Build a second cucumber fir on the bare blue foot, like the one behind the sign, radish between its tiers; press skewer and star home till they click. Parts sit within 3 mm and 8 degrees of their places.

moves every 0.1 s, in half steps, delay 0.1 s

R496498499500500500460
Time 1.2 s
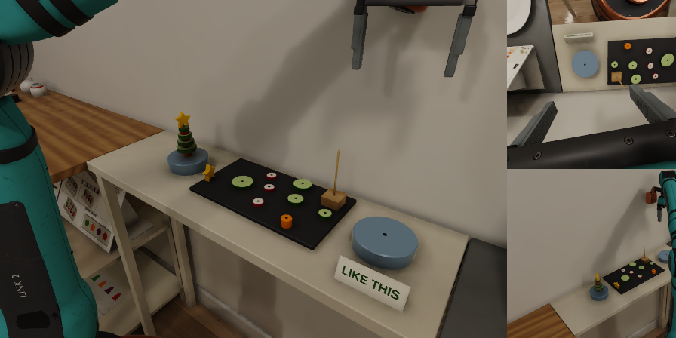C529 R550528367500600500413500549110

R493508504503504497460
R484528512507508492460
R473552521513516485460
R463574531519522479474
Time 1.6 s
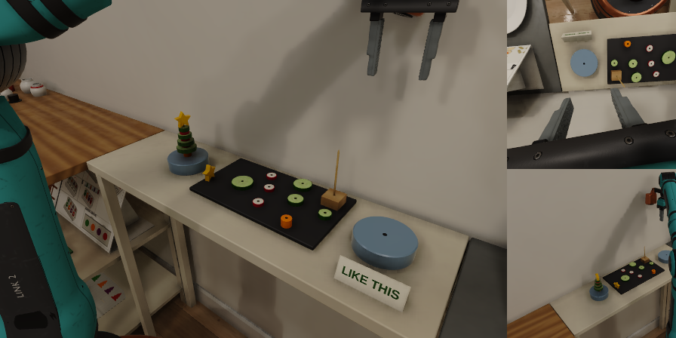C529 R549532369504600503415502552037

R458586535522526475500
R457594539525528474500
R457596537525528472500
R457598539525530472500
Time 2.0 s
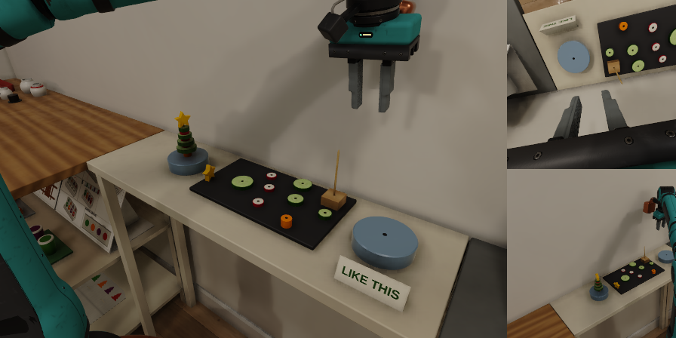C529 R542547375519597514424505565032

R455596538525530472500
R455596538525530472500
R455596537526528470500
R456596535526528470500
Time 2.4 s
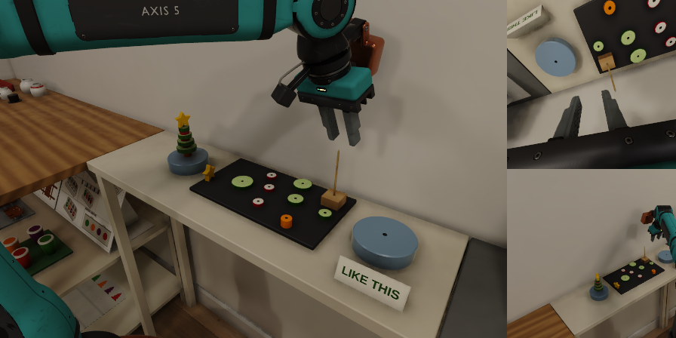C529 R535563381536591522438506578032

R461586532525528472500
R468572528525528472500
R478564525522524477500
R483562522516518482500
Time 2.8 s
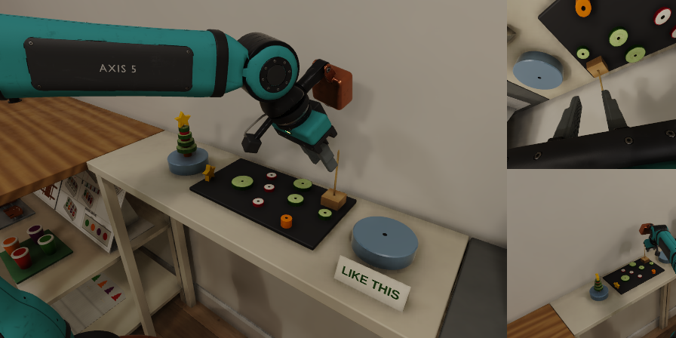C529 R530577387553580526452504587032

R494562521510512488500
R502558520506506494500
R508544515
R506526508
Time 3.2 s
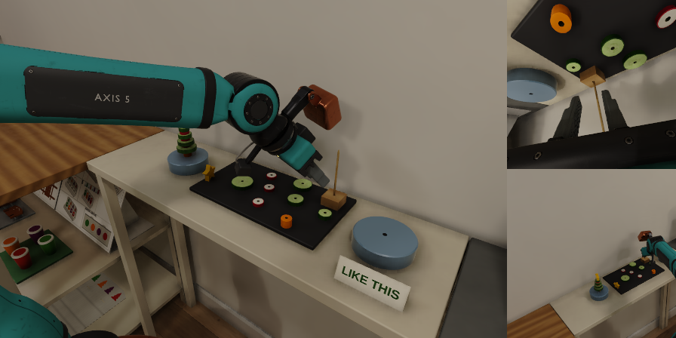C529 R530587390559576527456502590032

hold
hold
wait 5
R497496497
hold
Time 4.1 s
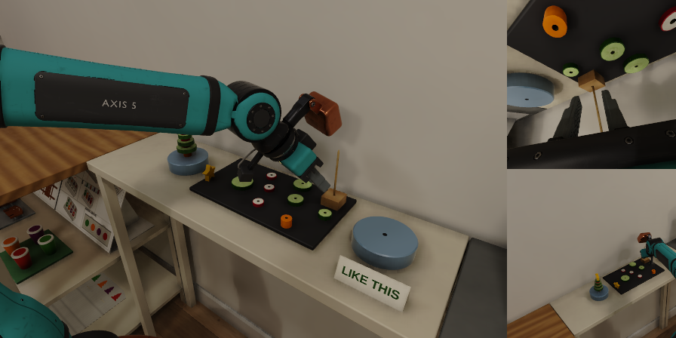C529 R530588391559576527456502590032

hold
hold
R502498501
R518504510
R536512519498500499500
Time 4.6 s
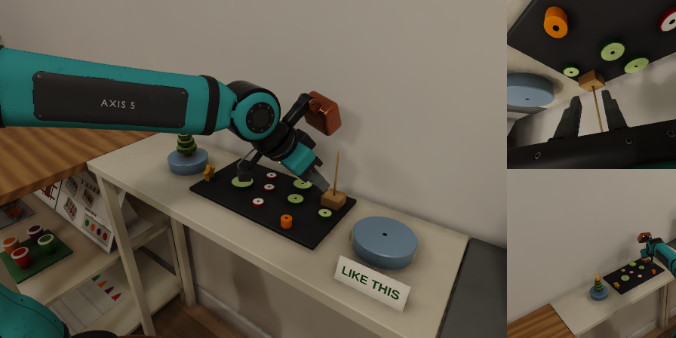C529 R530588390559576527456502590032

R547516525
R547512525
R544508522498500499500
R537504517
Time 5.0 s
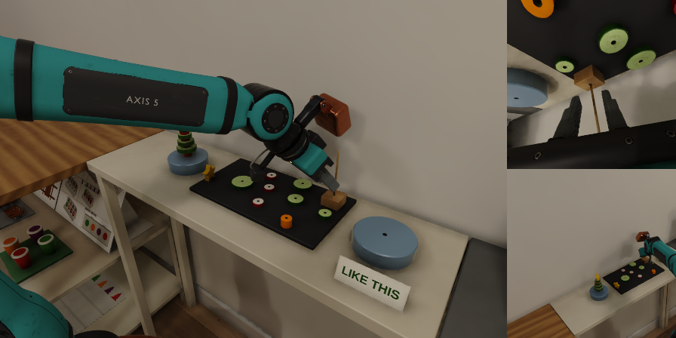C529 R538590395559577526456503590032

R526504512
R513500506
hold
R498496499500500500468
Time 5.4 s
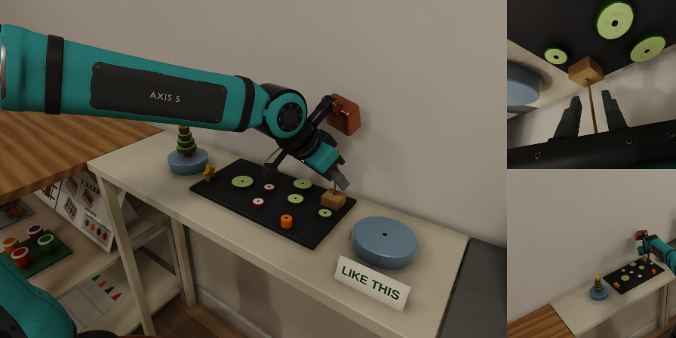C529 R542591397559577526456504590032

hold
hold
hold
hold
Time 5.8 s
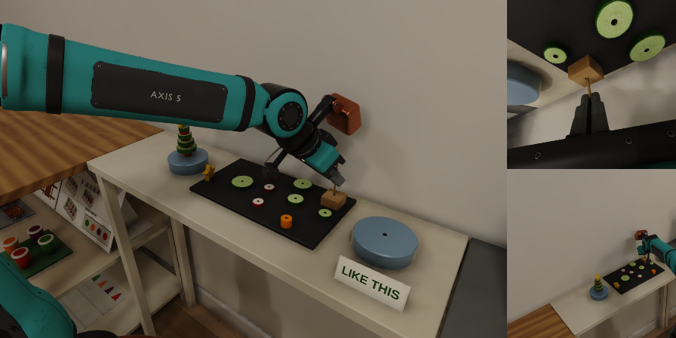C529 R542591397559577525456504590003

hold
R498478499
R500456500
R500430500
R504418495502504501500
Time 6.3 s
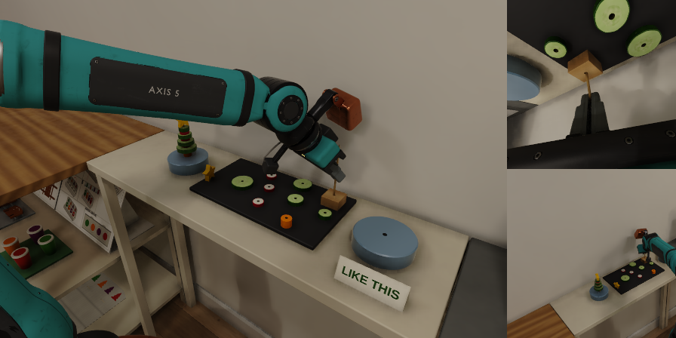C529 R542586397559577525456504590003

R515430465502510499500
R531454432502518499500
R545482401504522499500
R551500386504526499500
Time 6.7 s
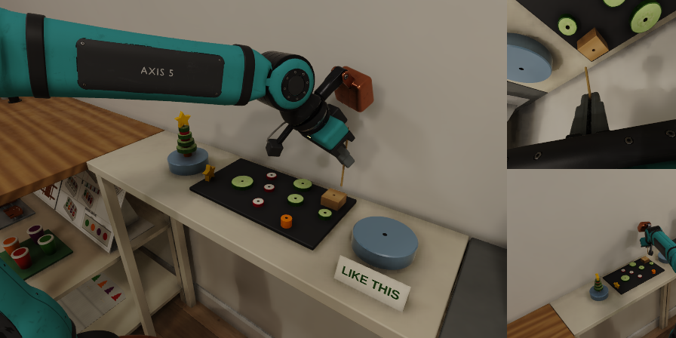C529 R546577388561576522463502593003

R551512386504528499500
R547516395502528499500
R537518413501522498500
R529518432
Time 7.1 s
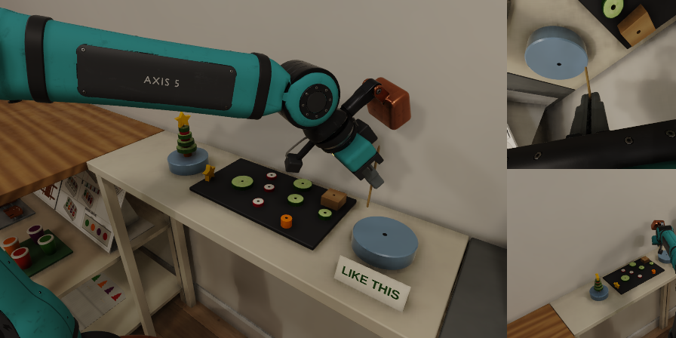C529 R554579371563576515477499597003

R520520448
R517522459
R511516472500502500500
hold
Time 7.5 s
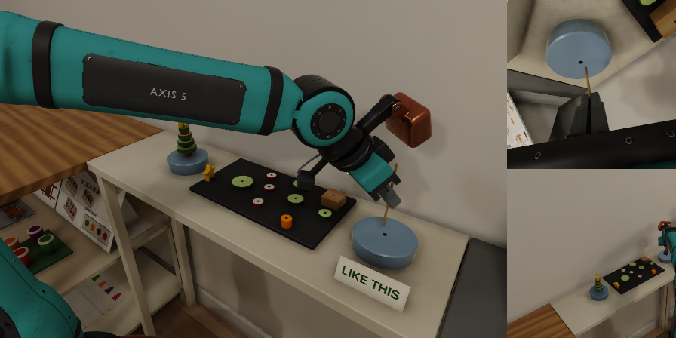C529 R557583364564576513480500598003

hold
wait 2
R498500499
R498504499
R498508499
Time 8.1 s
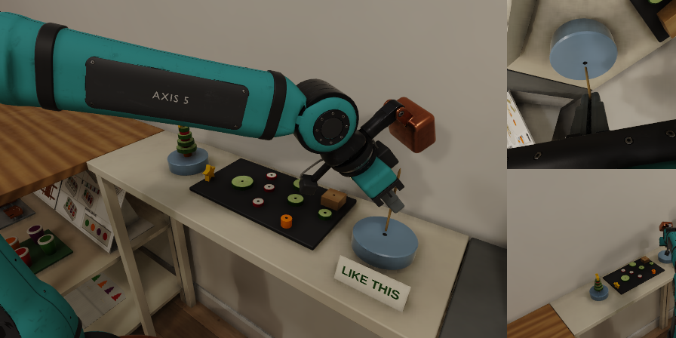C529 R558583363564576513480500598003

R499512498
R499512498
R499512498
R498512499
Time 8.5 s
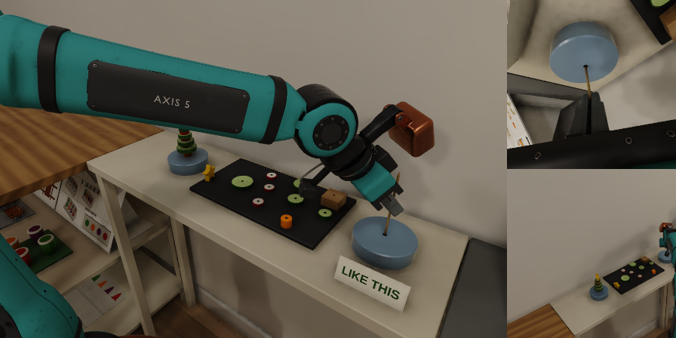C529 R558586363564576513480500598003

R498512499
R498514499
R498514499
R498514499
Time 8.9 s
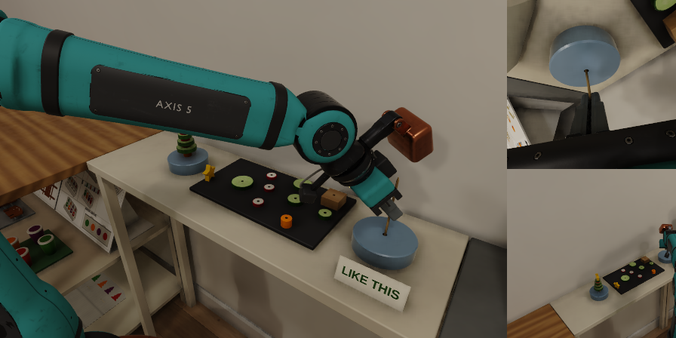C529 R558588363564576513480500598003

R498512499
R498512499
R499512498
R499510498
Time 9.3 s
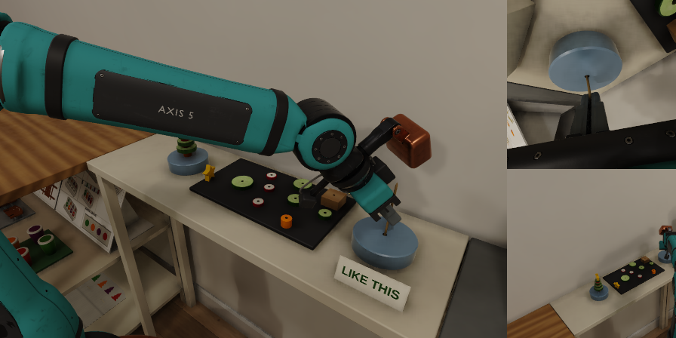C529 R558591363564576513480500598003

hold
hold
R498498499500500500500
hold
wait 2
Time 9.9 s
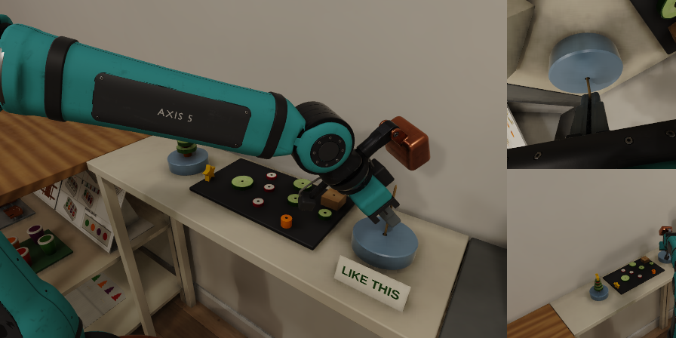C529 R558591363564575513480500598003

R499498498500500500524
hold
hold
hold
hold
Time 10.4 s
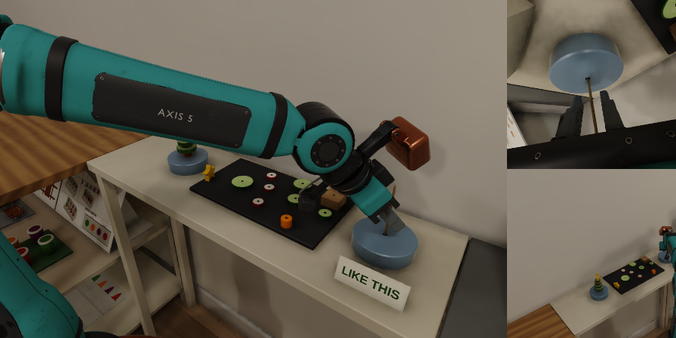C529 R558591363564575513480500598027

hold
R478492495
R454486494499498502511
R419478498499494502500
R395474510499490504500
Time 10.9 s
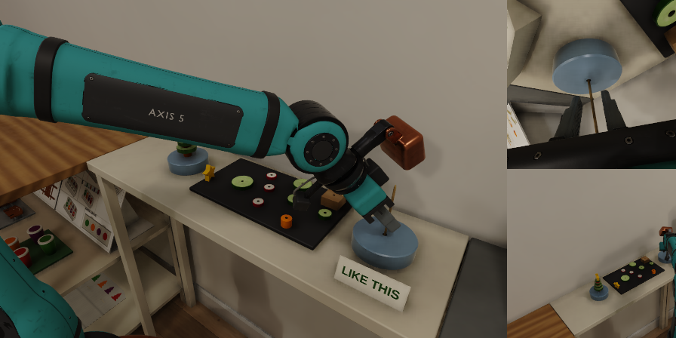C529 R552590363564576514479500598038

R382478525498486506500
R377488540497482510500
R379496549496478511500
R380500551496476511500
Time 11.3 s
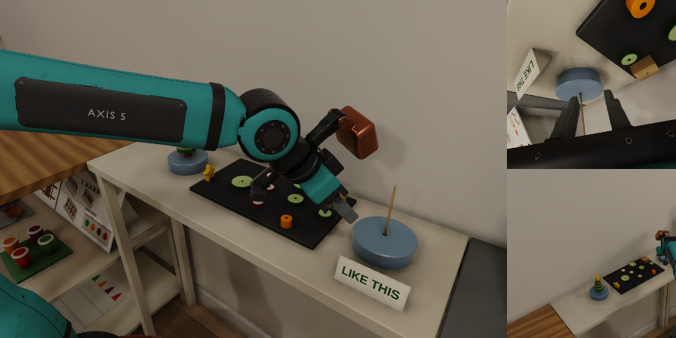C529 R532587368559578518470501596038

R387508547497478510500
R400514541500482508500
R419522532500488506500
R441526524
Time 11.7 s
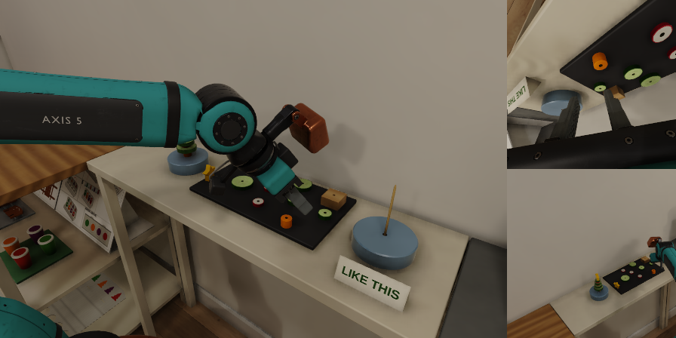C529 R515589375554581523460500592038

R464520514
hold
R494502500
hold
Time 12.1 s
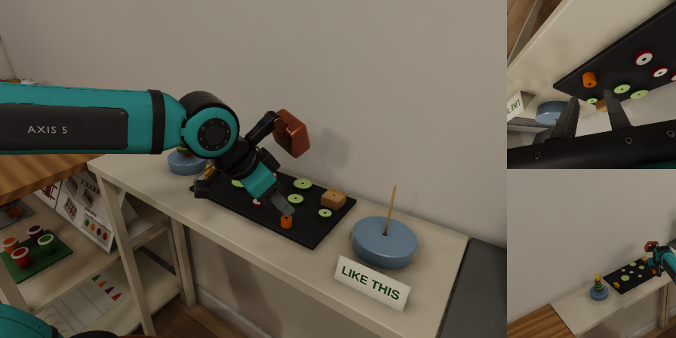C529 R511592377553582523459500591038

hold
hold
R506512502
R513526506
R515536507
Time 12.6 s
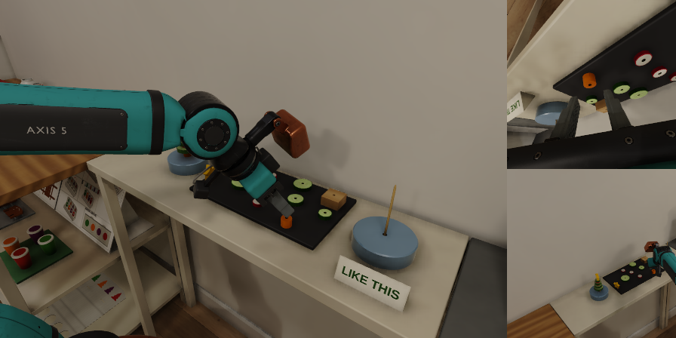C529 R511593377553582524459500591038

R513538506
R510534503
R506528502
R502520501
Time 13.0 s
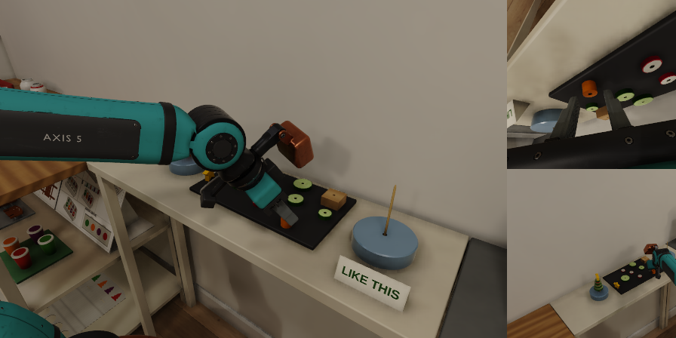C529 R513598378553582524459500591038

hold
hold
R501498498500500500462
hold
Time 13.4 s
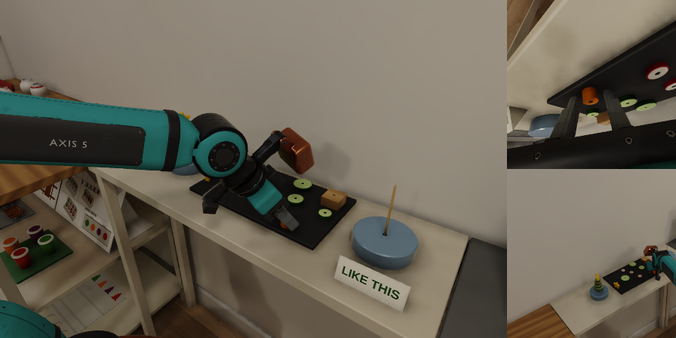C529 R514601378553582524459500591038

hold
hold
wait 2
R501472498
R504442495
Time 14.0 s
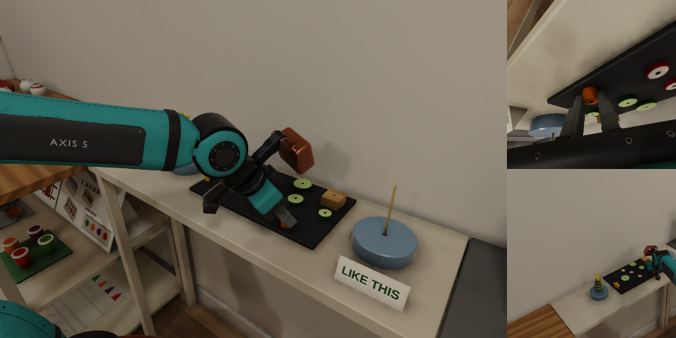C529 R514601378553582524459500591021

R522416488500504500500
R546406479500510500500
R576410469500514500500
R599414463500516500500
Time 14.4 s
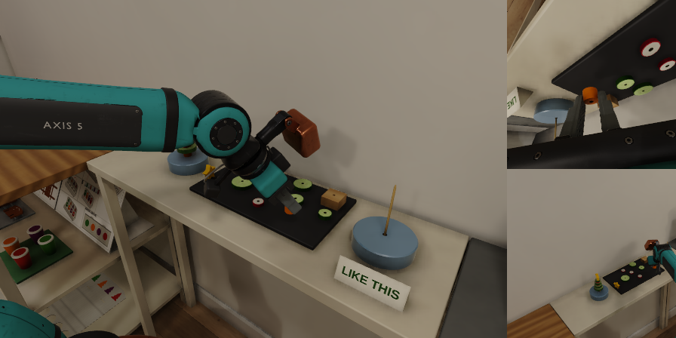C529 R518588376553582522462500592021

R613420459500518500500
R619422459500518500500
R617426458498518499500
R608434460499518498500
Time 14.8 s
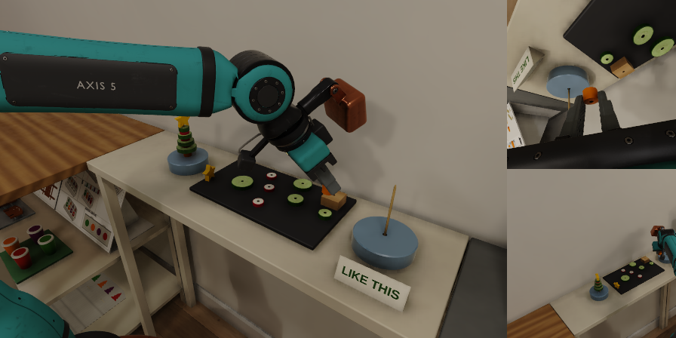C529 R536575370554582517471499596021

R592448465499516498500
R574464470501512498500
R557484478
R545498482
